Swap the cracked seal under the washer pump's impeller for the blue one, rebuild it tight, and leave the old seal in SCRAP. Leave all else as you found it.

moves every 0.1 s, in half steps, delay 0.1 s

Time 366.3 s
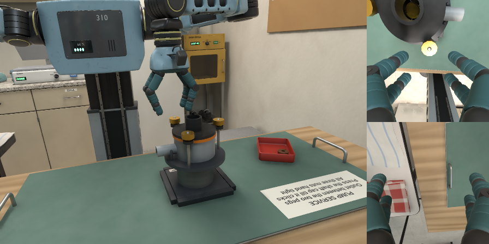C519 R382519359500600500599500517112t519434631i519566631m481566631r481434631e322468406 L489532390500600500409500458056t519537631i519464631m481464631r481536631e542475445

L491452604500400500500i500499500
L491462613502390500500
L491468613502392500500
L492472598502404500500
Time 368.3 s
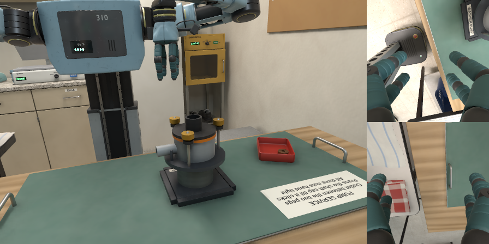C519 R383519359500600500599500517112t519434631i519566631m481566631r481434631e322468406 L486521421500600500494500400058t519537631i519463631m481463631r481537631e548474465

done
